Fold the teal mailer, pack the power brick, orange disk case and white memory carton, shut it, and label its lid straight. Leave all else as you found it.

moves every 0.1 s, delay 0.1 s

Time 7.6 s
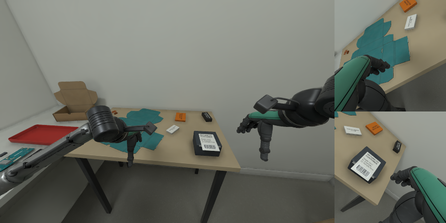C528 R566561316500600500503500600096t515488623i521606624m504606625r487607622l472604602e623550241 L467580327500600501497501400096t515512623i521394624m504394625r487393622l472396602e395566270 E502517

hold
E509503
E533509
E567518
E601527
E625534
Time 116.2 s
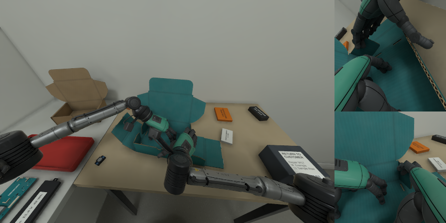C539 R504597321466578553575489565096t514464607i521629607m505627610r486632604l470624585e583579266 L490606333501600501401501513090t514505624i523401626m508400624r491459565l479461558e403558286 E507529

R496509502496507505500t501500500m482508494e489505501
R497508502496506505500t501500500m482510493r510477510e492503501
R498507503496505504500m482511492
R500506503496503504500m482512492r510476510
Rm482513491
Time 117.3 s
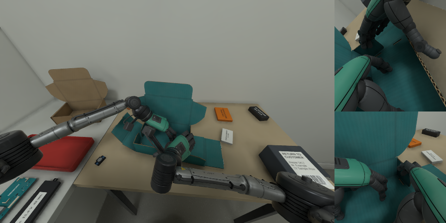C539 R501599321470579554582493556096t514464605i521629607m504626610r486633603l470624585e576581268 L490605333500600501401500513077t515497625i524408626m507403625r490459564l479461558e403557286 E507528

Rm481517487 L500468501t503463492i499520498m499520498r500500497l501499497
Rm481516487r512472511 L501456501t503467486i499526493m499525494r500500497
Rt501500500m481516486 L498452500500500500500t498518503i501500500m500504502r500499503l500501503e497481504
Rr512471512 L488454501500501496500m500497503l500501503e489483497
L484468502500502494500l500501503e487490492
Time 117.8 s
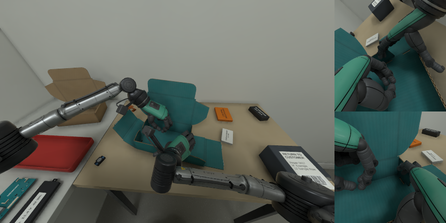C539 R501599321470579554583493556096t515464606i521629607m504629610r486634602l470624585e576580267 L488586332500600501401500513014t517461620i523434624m506431623r490459562l479461557e402551287 E507529

Rt500499500r512470512 L489487502499501496500r500500502l500500502
Lr500501501
Rt500499499m481516485r512469512 Li500499500
Lr500501501
Rr513469513
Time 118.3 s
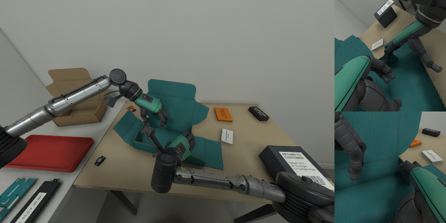C539 R501599321470579554582493556096t516463605i521629607m504629609r486634602l470624585e576581267 L485580333505600501401505514040t515481624i524426626m506426626r490459565l478461560e398549285 E507529

R500500500500500500500m481517485r513468513 L500500500
Rt499500500
Rr513468513
Rm481516485r513468513
R500502501m481516484r513467513
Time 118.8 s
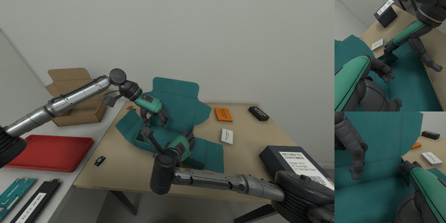C539 R502599320472579554582490556096t515463605i521629607m504630609r486634602l470624585e576580268 L485580333505600501401504514041t515481624i524426626m506426626r490460566l478461560e398549285 E507529

hold
Rr514467513
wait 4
Rm480517483 L501501501
hold
hold
Rr515467513
hold
hold
R501504501498501505500 L497496500500500499500
R501506501497501508500m480517482 L493492501500501497500
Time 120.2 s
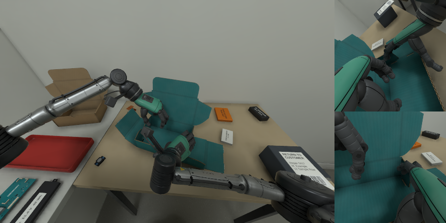C539 R502599321472579554582491556096t515463605i521629607m504630609r486634602l470624585e576580268 L485581333505600501401504514041t515481624i524426626m506426626r490460566l478461560e399549285 E507529

R501507501497501507500t500500501 L480490502500502493500
R501505501498501505500t500501501 L465491504500503487500
L456492505500504483500
Rr516466513 L454494505500505483500
Rm479517484 L455495505499505483500
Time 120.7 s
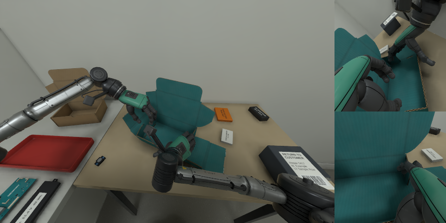C539 R502599321469579553583495556096t515463606i521629607m505630608r486634602l470624585e577581267 L472576334522598501404521518041t515481624i524426626m506426626r490460566l478461560e391550277 E507529

L455496505499504483500e487499483
L455499506499503484500
L455503508498503484500
Rm478516485 L455509510497503483500
L456515511496503483500
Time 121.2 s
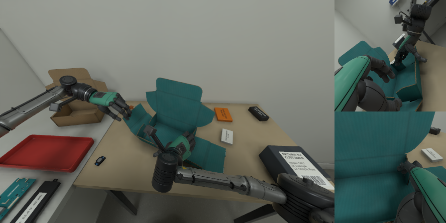C539 R502599321469579553583495556096t515464606i521629607m505631608r487634602l470624585e577581267 L449574337551586497417550524041t515481624i524426626m506426626r490460566l478461560e385551269 E507529

L463527510496502488500
L472538508497501493500
Rm477515485 L483538505499501497500
Rr517466513 L491531502
L497519501
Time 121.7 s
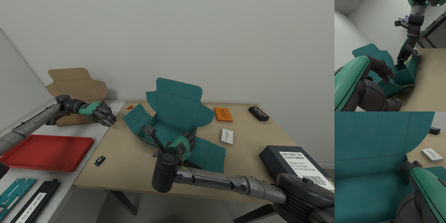C539 R502599320469579553583495556096t515464606i521629607m505631608r487634602l470624585e577581266 L431587341568573492430567524041t515481624i524426626m506426626r490460566l478461560e391559274 E507529

hold
Rm477515486
hold
Rm476514486
hold
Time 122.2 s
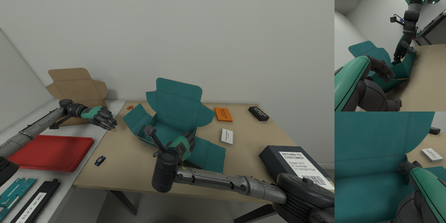C539 R502599320469579553583495556096t515464606i521629607m505631608r487634602l470624585e577581267 L430592341567574492429567524041t515481624i524426626m506426626r490460566l478461560e393560275 E507529

hold
L501500501
Rm476513486r517466512
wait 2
Rr518466512 L510495498499502504500t500495500i500505500m500505500e495493498
L520490494499504509500i500506500
L529485489499506514500t500495500i500506500m500506500
Rm476512487 L534484489499506516500t500499500i500501500m500501500
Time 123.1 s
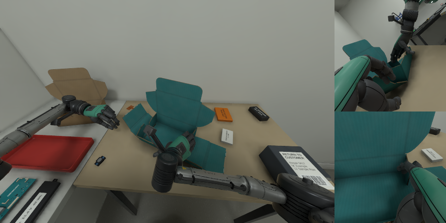C539 R502599320469579553583495556096t515464606i521629607m505631608r487634602l470624585e577581267 L436590339560579489425560526032t515477624i524430626m506430626r490460566l478461560e391558274 E507529

L531487501499505512500t500493499i500504499m500504499r500500499l501500499
L524493514500503506500t500499500i500501500m500501500r500501500l501500500
L518498523500501502500t500495499i500504499m500504499r500500499
L514500524t501488497i499507499m500507498r500500498l500499498
L511500520t500501500i500499500m500499500r500499500l500499500
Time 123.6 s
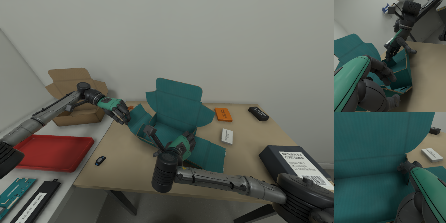C539 R502599320469579553583495556096t515464606i521629607m505631608r487634602l470624585e577581267 L448586344546587485418549531023t515472624i524434625m506434625r490460566l479461559e396555280 E507529

L508500514r500500501l500500501
L504500508
Lt500503501
hold
Rm476512487
hold
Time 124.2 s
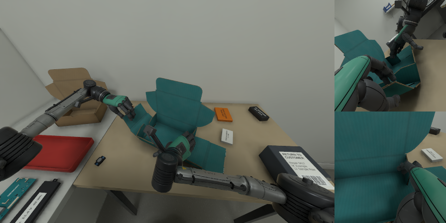C539 R502599320469579553583495556096t515464606i521629607m505631608r487634602l470624585e577581267 L451586349546587485418549531027t515474624i524433625m506432625r490460566l479461560e402555286 E507529

hold
Re505495502
R500504502499500504500e508484510
Rm476512488e509476515
Re509473516
Re507471516
